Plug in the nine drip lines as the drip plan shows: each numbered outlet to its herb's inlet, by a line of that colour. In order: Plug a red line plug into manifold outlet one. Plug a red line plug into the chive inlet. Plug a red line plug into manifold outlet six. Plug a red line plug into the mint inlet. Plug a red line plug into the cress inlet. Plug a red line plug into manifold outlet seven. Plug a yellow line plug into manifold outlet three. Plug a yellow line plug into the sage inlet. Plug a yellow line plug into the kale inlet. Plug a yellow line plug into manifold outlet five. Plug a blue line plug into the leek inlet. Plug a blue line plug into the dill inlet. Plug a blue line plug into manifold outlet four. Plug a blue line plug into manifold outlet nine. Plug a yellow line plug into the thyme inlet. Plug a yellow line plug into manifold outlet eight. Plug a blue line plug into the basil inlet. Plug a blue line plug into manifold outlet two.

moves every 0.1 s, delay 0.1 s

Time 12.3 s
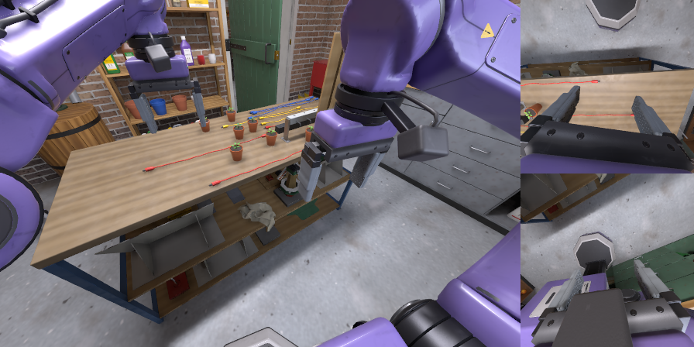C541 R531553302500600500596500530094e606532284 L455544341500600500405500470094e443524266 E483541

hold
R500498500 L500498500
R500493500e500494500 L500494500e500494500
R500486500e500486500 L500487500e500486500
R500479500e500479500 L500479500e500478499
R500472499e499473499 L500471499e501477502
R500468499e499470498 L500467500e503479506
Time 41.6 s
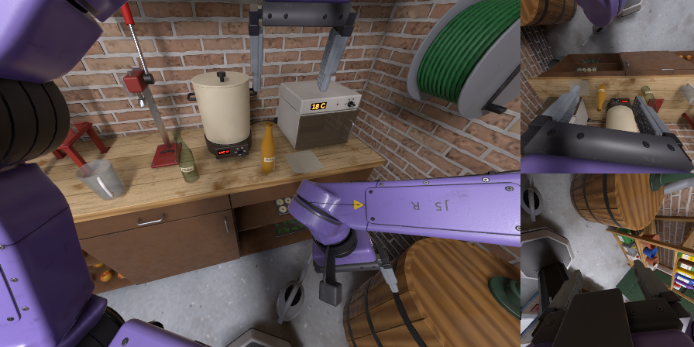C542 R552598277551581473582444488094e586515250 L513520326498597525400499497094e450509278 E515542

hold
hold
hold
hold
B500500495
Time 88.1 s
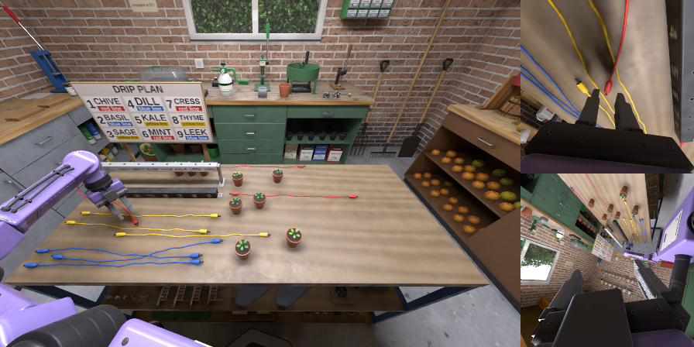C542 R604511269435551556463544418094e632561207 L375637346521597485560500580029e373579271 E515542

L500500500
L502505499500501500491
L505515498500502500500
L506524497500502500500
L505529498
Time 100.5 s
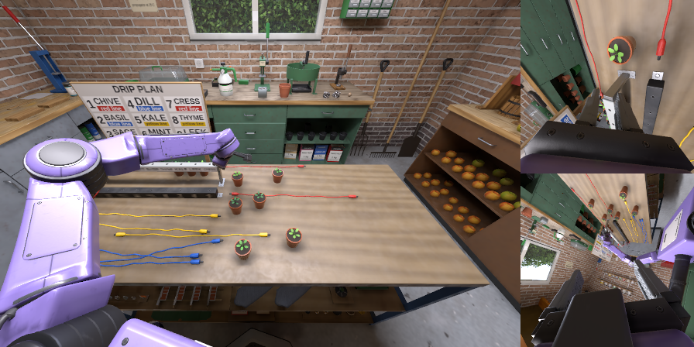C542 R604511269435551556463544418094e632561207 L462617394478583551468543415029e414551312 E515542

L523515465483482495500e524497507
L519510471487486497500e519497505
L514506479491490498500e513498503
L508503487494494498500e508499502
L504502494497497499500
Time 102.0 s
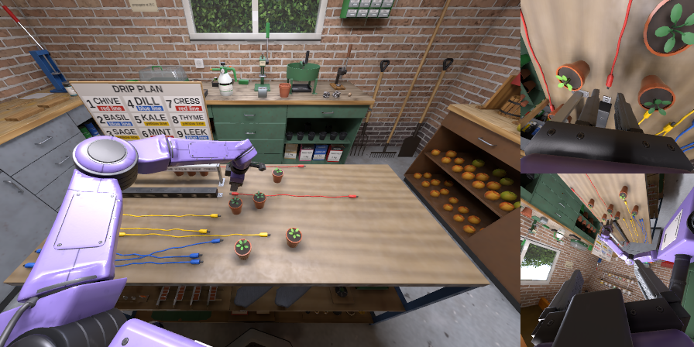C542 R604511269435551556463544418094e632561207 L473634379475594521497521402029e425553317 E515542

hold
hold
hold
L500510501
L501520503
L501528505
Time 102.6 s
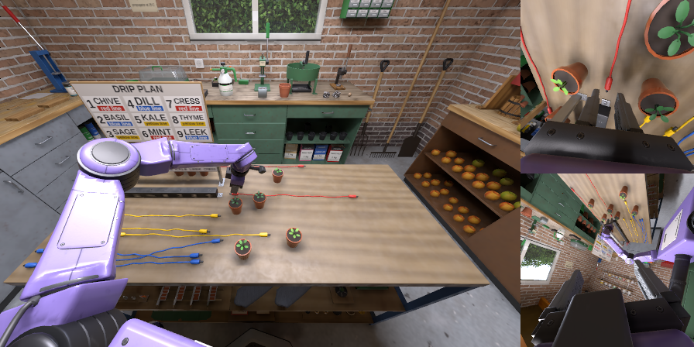C542 R604511269435551556463544418094e632561207 L473637379475594521497521402029e426555318 E515542

L500529506
L500524505
L500518503
L500510501
L500505501
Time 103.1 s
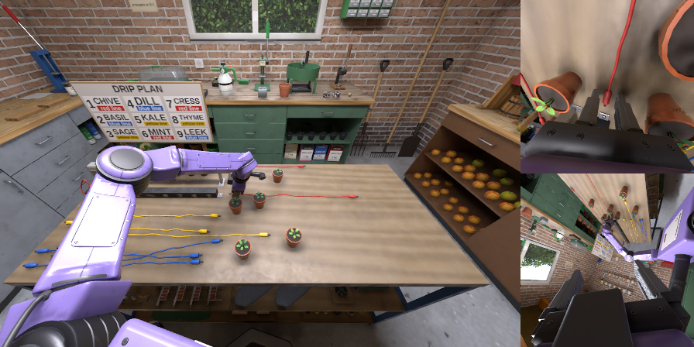C542 R604511269435551556463544418094e632561207 L473647381475595521497521402029e428561320 E515542

hold
hold
hold
L500503500500500500471
hold
hold
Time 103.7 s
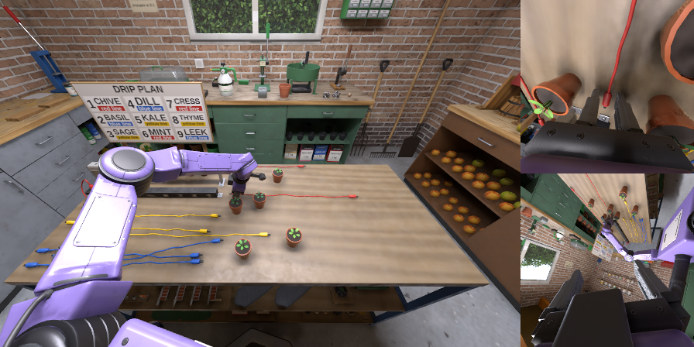C542 R604511269435551556463544418094e632561207 L473648381475595521497521402018e429561320 E515542

hold
hold
hold
L498489499501500499500
L496476497502501497500
L488460497505502490500
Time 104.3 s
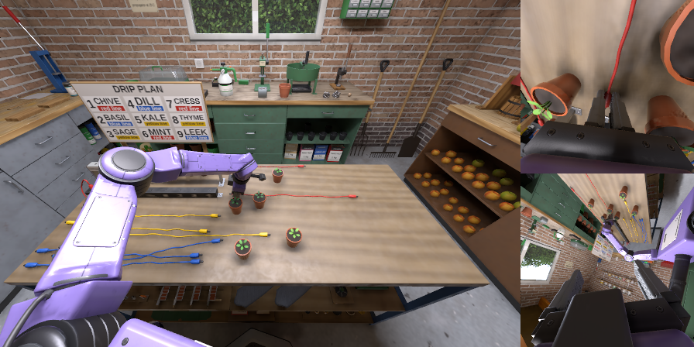C542 R604511269435551556463544418094e632561207 L473648381475594521497521402013e428561320 E515542

L480451498508505482500
L473450500510506474500
L469454502510507470500
L468459504509507468500
L468460505508506467500
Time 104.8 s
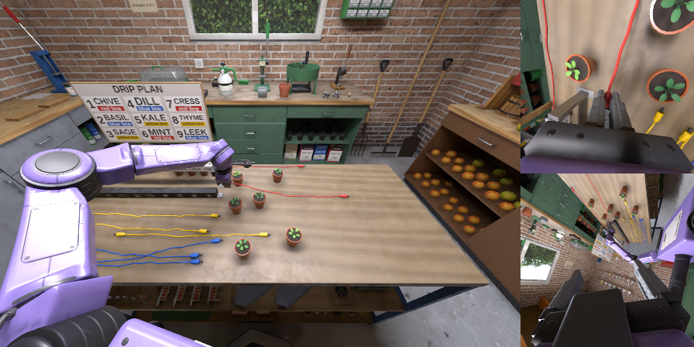C542 R604511269435551556463544418094e632561207 L465630380501595532498532405013e404557309 E515542

L468460505507504466500
L468459505506502465500
L466459505504499465500
L465459505503496466500
L463459505501492467500
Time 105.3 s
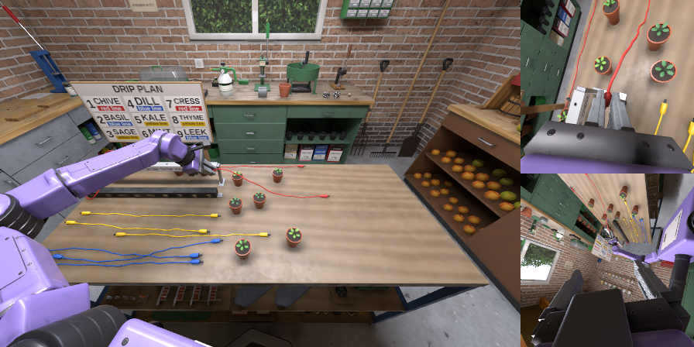C542 R604511269435551556463544418094e632561207 L452613382546580540511539409013e382568289 E515542

L463459505500488468500
L462459506499484470500
L461459506498480472500
L460460507498476475500
L459460507498474478500
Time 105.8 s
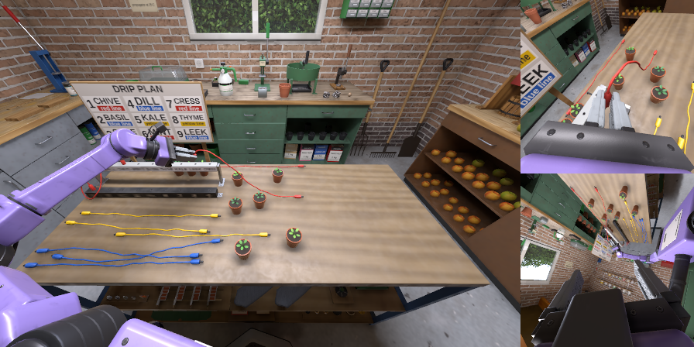C542 R604511269435551556463544418094e632561207 L436596384568553551542528414013e375574276 E515542

L457461508499471481500
L455463507500470483500
L452471503501469485500
L450484497502469487500
L452505487503474490500e495515459
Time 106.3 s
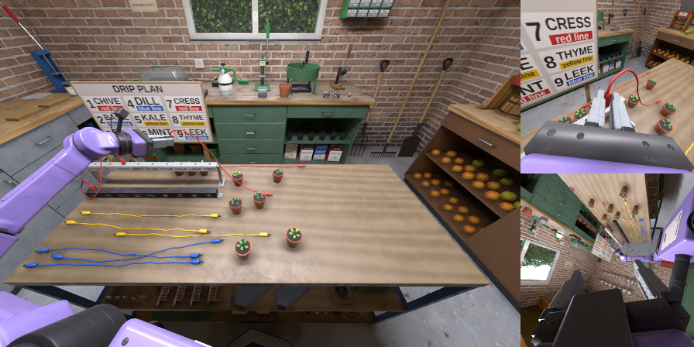C542 R604511269435551556463544418094e632561207 L418581387554536576578510439013e372580266 E515542

Re499499496 L457526478503480493500e498518455
L466544473e500519454
L474553471
L480559471
L484561471
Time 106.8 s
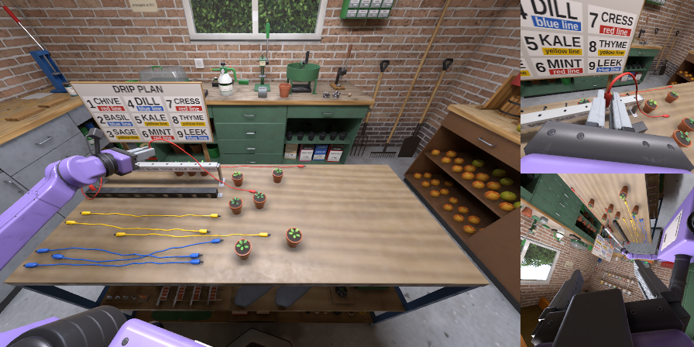C542 R604511269435551556463544418094e632560206 L401591379536529589592503462013e371588248 E515542

L486562473
L488563477
L490563487500496499500
L493562500501492497500
L499552519502489497500e501510515
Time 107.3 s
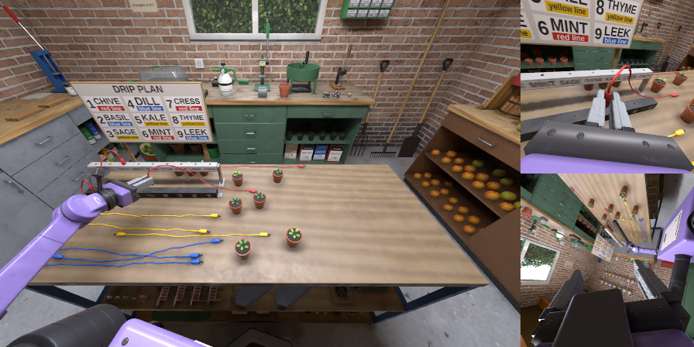C542 R604511269435551556463544418094e632560206 L395617369535529589593503463013e375600236 E515542

L504539532502489497500e493493533
L506523535501492498500e489483539
L505513529
L503505518
L501501509500499500500
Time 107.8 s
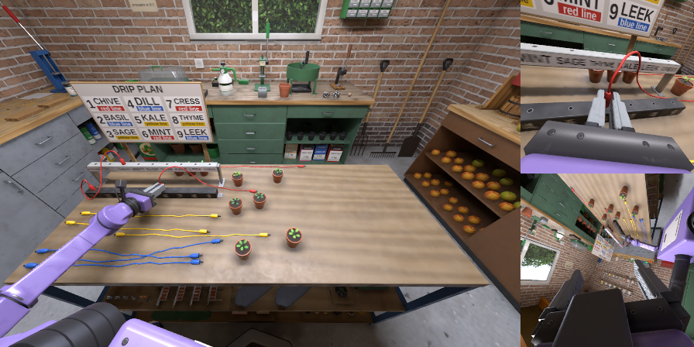C542 R604511269435551556463544418094e632560206 L396632379525526593597500474013e374600246 E515542

hold
hold
hold
hold
hold
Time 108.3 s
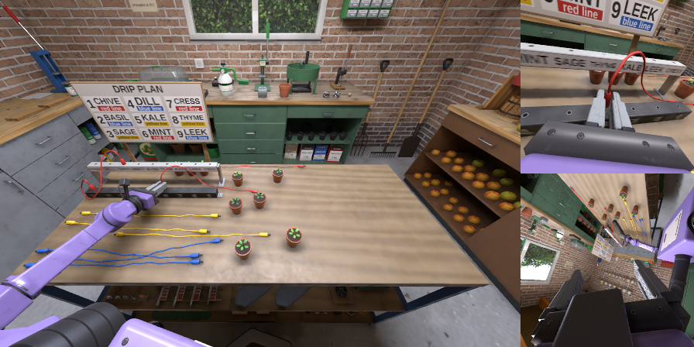C542 R604511269435551556463544418094e632560206 L396633382524526593597500475013e373598249 E515542

hold
hold
hold
hold
hold
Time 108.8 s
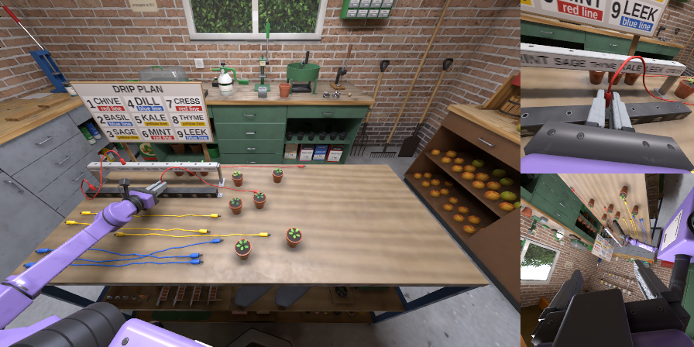C542 R604511269435551556463544418094e632560206 L396633382524526593597500475013e373598249 E515542

hold
hold
hold
hold
L501500499
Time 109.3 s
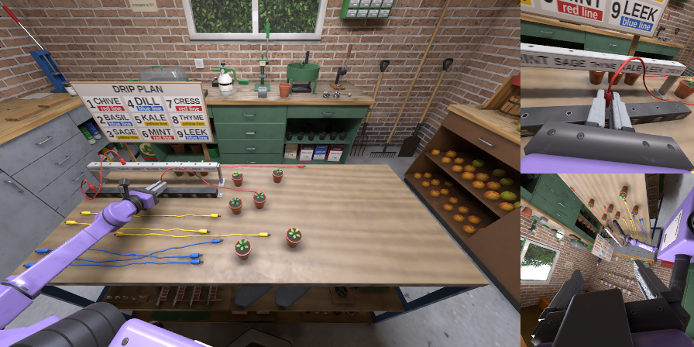C542 R604511269435551556463544418094e632560206 L396633382524526593597500475013e373598249 E515542

L501501498
L500503498
L500506498
L500508499
L500508500
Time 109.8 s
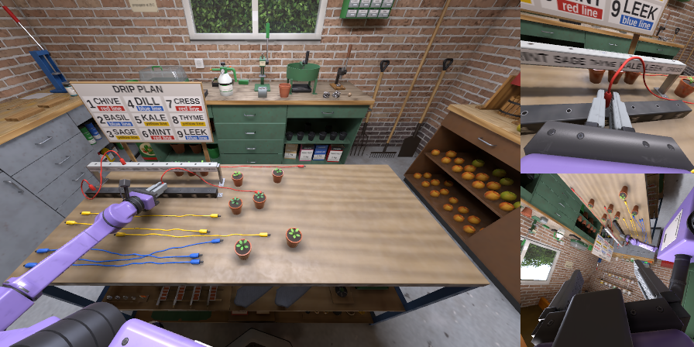C542 R604511269435551556463544418094e632560206 L396634381524526594597500475013e374599249 E515542

L500507500
hold
hold
hold
hold
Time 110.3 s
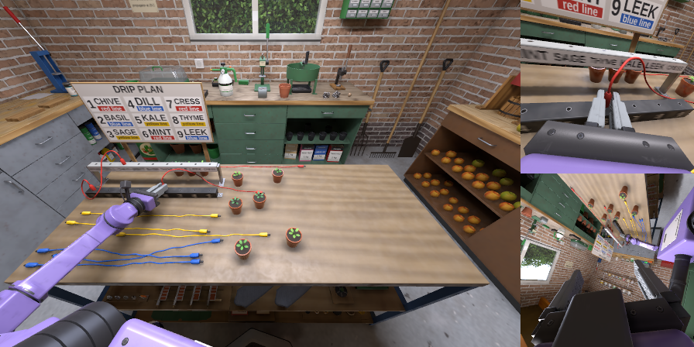C542 R604511269435551556463544418094e631560206 L396635381524525594597500475013e375602248 E515542

L501507500
L501511500498500500500
L501515500
L500517500496500500500
hold
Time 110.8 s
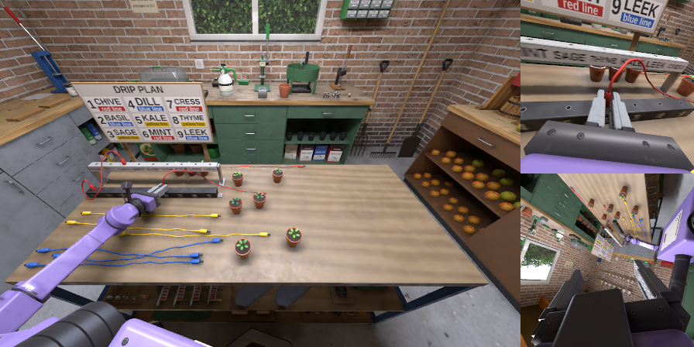C542 R604511269435550556463544418094e631560207 L396636382523525594597501476013e375604249 E515542

L500511501
L500506500498501500500
L500500500499501500500
L500499500
hold
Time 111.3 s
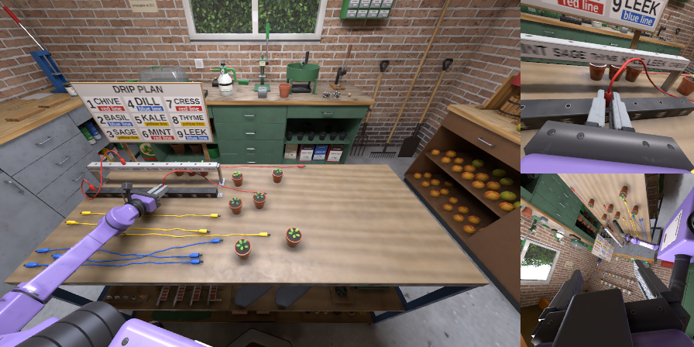C542 R604511269435551556463544418094e631560206 L396637381524525594597500476013e376605248 E515542

hold
hold
hold
hold
L501499500500500500516
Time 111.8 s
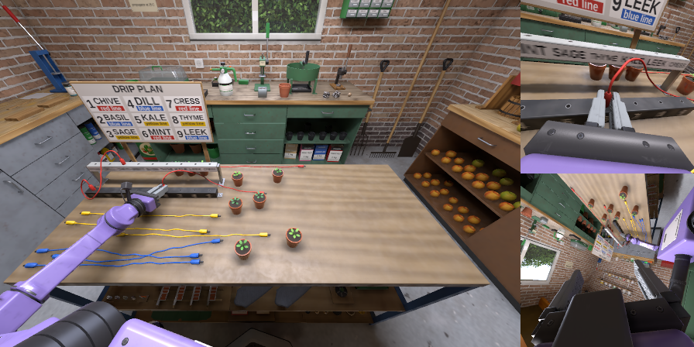C542 R604511269435551556463544418094e632560206 L396637381524526593597500475013e375603248 E515542

hold
hold
L500500500
L498498493
L495496481
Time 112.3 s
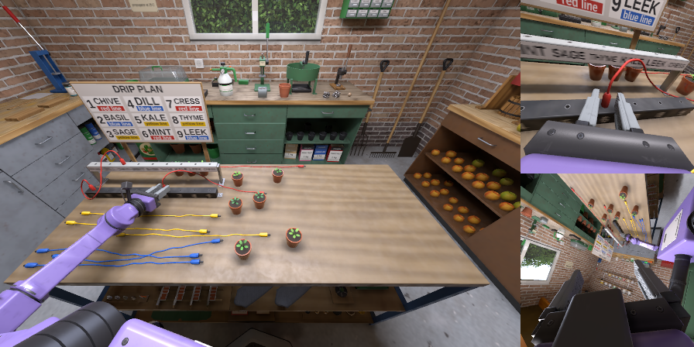C542 R604511269435551556463544418094e631560206 L397636381524526593597500475029e375603248 E515542

L492489466496500498500
L490479454489500495500e496473458
L498470455481501492500e491453466
L513466466473501490500e489445485
L533470483468500490500e488449512
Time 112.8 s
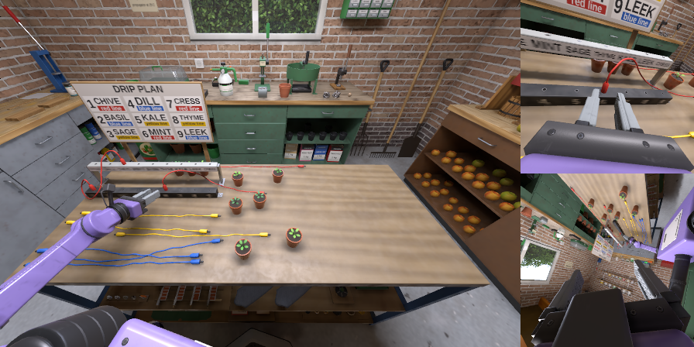C542 R604511269435551556463544418094e632560206 L394629366526537589597491476029e374596236 E515542

L549479498465498491500e488458535
L559489507464497493500
L564495510464495494500
L565499511464494496500
L565501510465492498500
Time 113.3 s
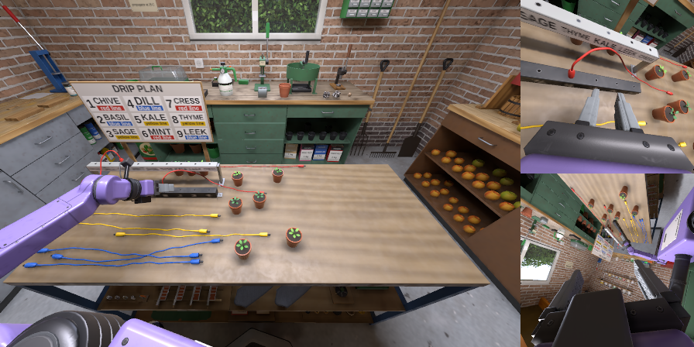C542 R604511269435551556463544418094e631560206 L415622366530572563595470488029e370579249 E515542

L565502510466489499500
L566503510467486501500
L565502510468483502500
L565502510470480503500
L565501510473477503500
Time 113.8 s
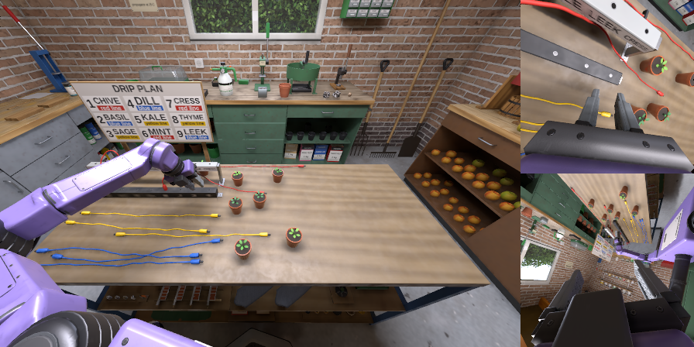C542 R604511269435551556463544418094e631560206 L442623370523594527593471521029e378574284 E515542

L565500511476474503500
L566500511479472502500
L566500512482470502500
L566501513485469501500
L566501514487467500500
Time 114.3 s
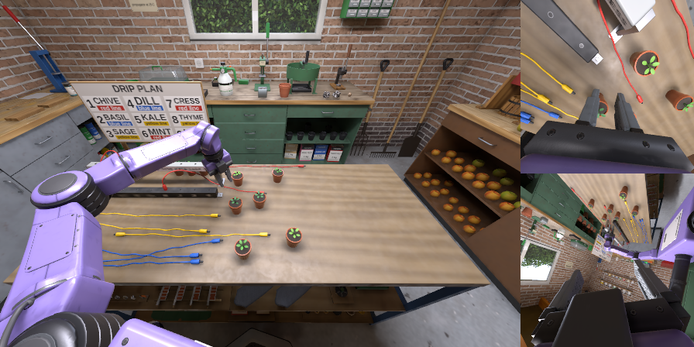C542 R604511269435551556463544418094e631560206 L469623375514599502577488562029e402570310 E515542

L566503515489466498500
L566506515491466497500
L559515513493467495500
L546526511494468494500
L530532508496473494500
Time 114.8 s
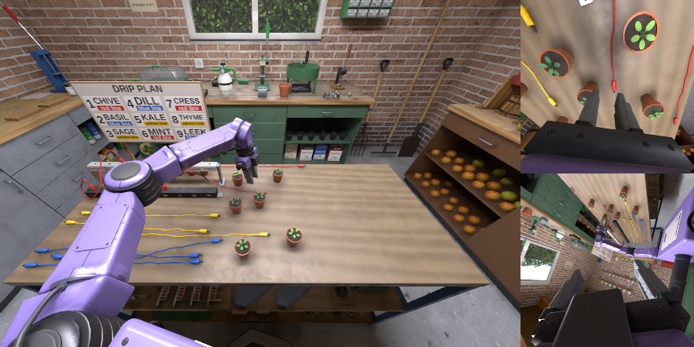C542 R604511269435551556463544418094e631560206 L495626381519598494539498592029e427571321 E515542

L515532505497479495500
L505524503499486496500
L501514501
hold
hold
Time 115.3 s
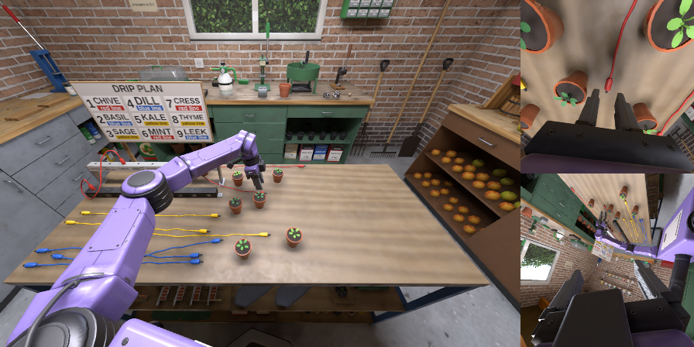C542 R604511269435551556463544418094e632560206 L501636382525597496515500599029e432579322 E515542

hold
hold
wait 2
L500510501500502500500
L500520501500503500500
L500529501500503500500
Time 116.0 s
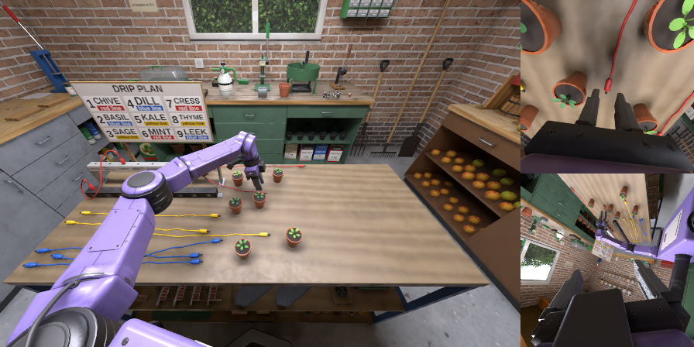C542 R604511269435551556463544418094e631560206 L501638382525597496516500599029e432579322 E515542

L500529501
L500525500500501500500
L500518500
L500511499
hold
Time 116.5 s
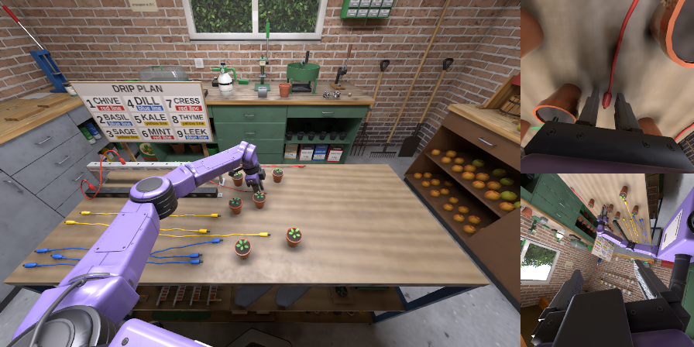C542 R604511269435551556463544418094e631560206 L501648382525597495519500598029e434584321 E515542

L500502500
hold
L500502500500500500470
hold
hold
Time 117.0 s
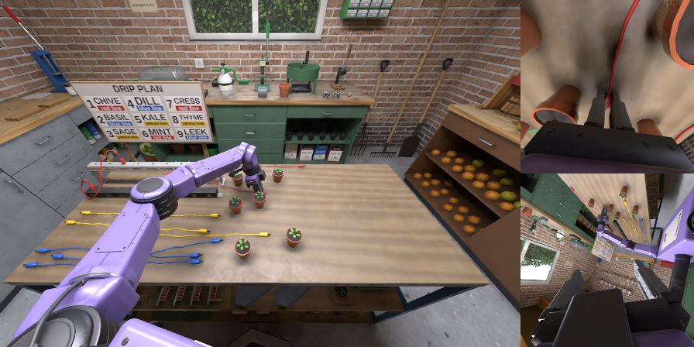C542 R604511269435551556463544418094e631560206 L501649383525597495519500598014e434585322 E515542

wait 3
L500489500
L499474501501501500500
L496455502505504501500
L489444501510507502500
Re500500499 L473446501516510503500e462476493
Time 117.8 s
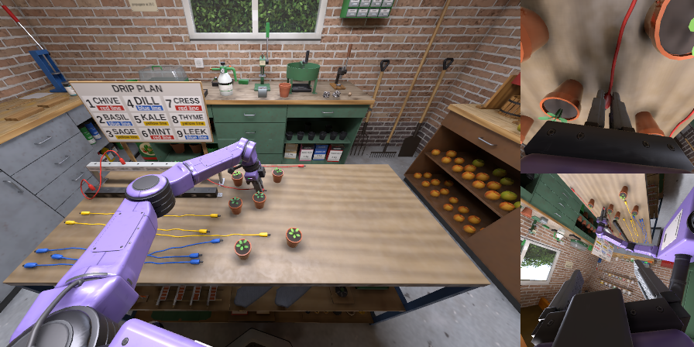C542 R604511269435551556463544418094e631560206 L501642383525597497520498598013e432581321 E515542

L456454502520512504500e448481487
L442467502522513505500
L434475502522513506500
L431482502522513507500
L430485502522512508500
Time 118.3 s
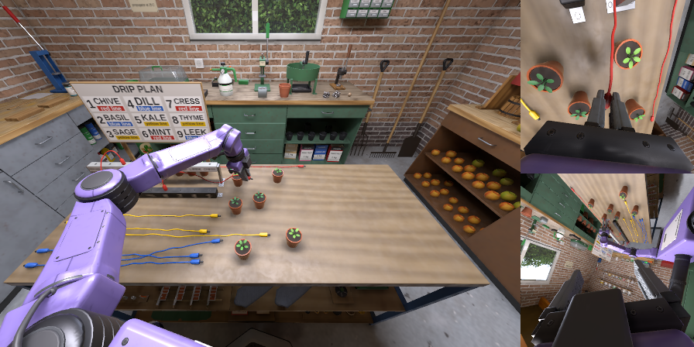C542 R604511269435551556463544418094e631560206 L484625384521596520536474589013e411574315 E515542

L430487501523511508500
L430488501523511509500
L429488501523510510500
L429489501522509511500
L429489501522509512500
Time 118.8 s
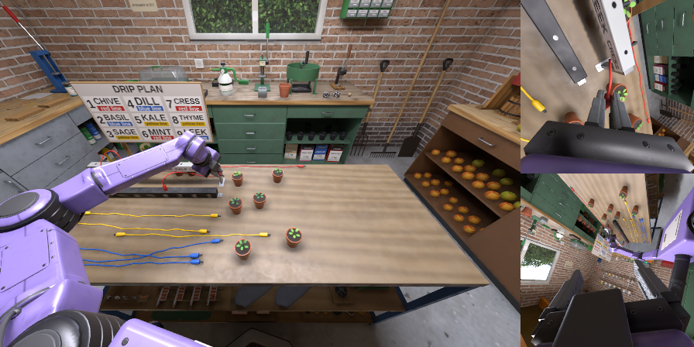C542 R604511269435551556463544418094e631560206 L454619385516587547554453569013e388573298 E515542

L429488501521508513500
L429488501521508514500
L429488501520508515500
L429488500519508517500
L429487500519507518500
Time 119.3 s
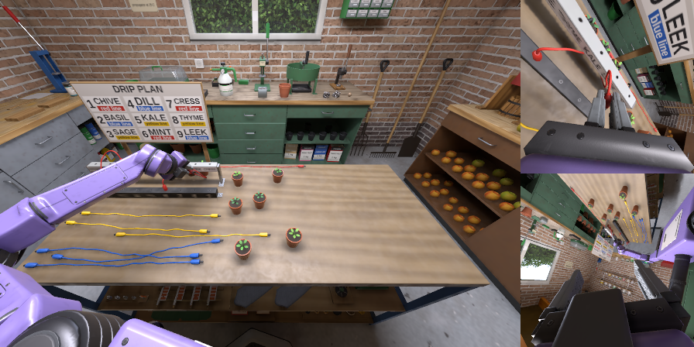C542 R604511269435551556463544418094e631560206 L425614385508571570571446546013e375575276 E515542

L428488499518507518500e489502455
L428487499517507519500e492500460
L428487499516507520500e495499464
L429487498515507521500e496498467
L430487498515508521500e497497473
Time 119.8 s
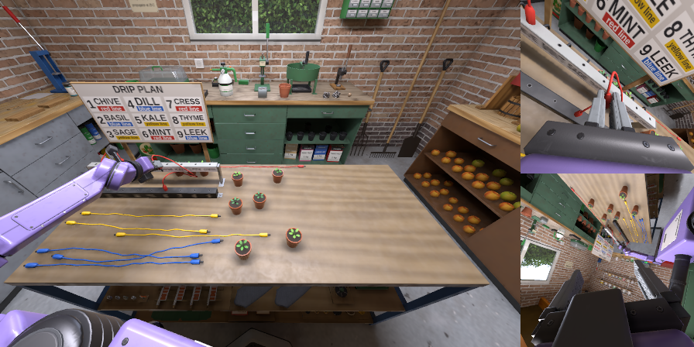C542 R604511269435551556463544418094e632561206 L395609385501552585588459525013e370576258 E515542

L432488500514509521500
L438496509514509523500
L448506521514510524500
L467517534512509521500
L483522542508507516500
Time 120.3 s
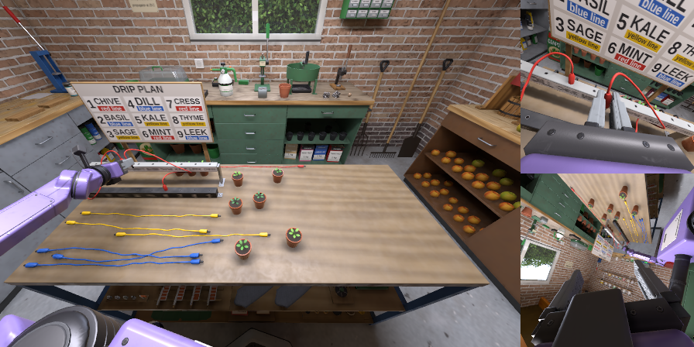C542 R604511269435551556463544418094e632560206 L369606388499533594599485506013e370575253 E515542

L494519541505504510500
L499512533
L500505520
hold
hold
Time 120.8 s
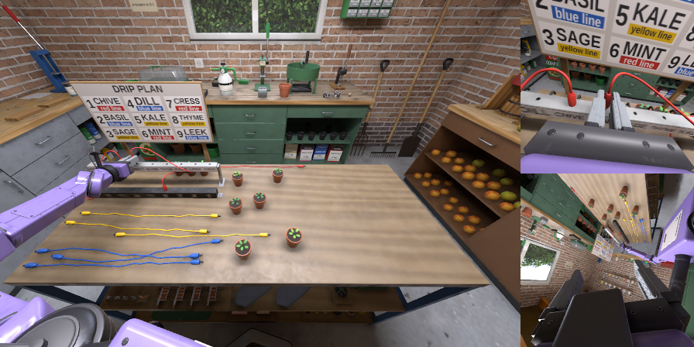C542 R604511269435551556463544418094e632560206 L364613401501526597600500499013e372576268 E515542

hold
hold
L501501501
L501502502
L501504501
L500505501
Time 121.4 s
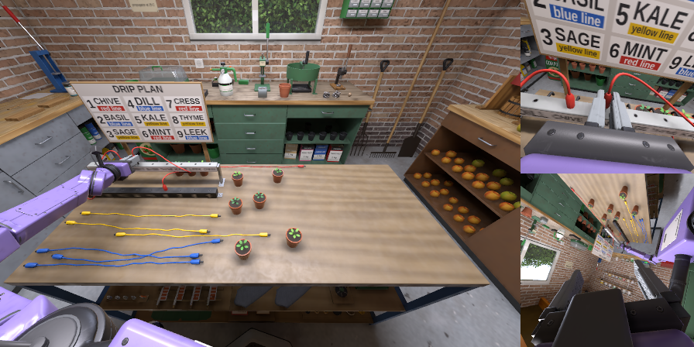C542 R604511269435551556463544418094e632560206 L364613403501526597600500499013e372576269 E515542

L500507500
L500508500
hold
hold
hold
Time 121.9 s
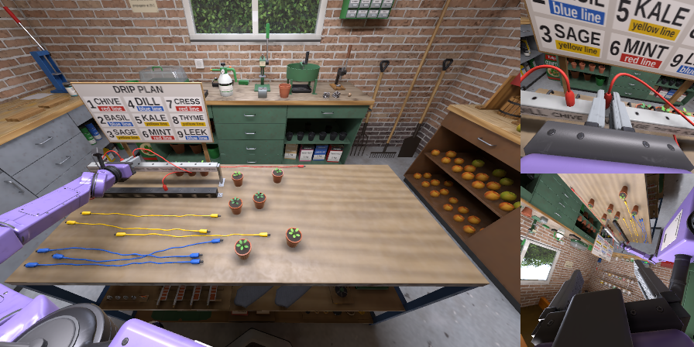C542 R604511269435551556463544418094e631560206 L364615403501525597600500499013e372577270 E515542

hold
L500509501
L500513501498499500500
L500515501497499500500
L500517501
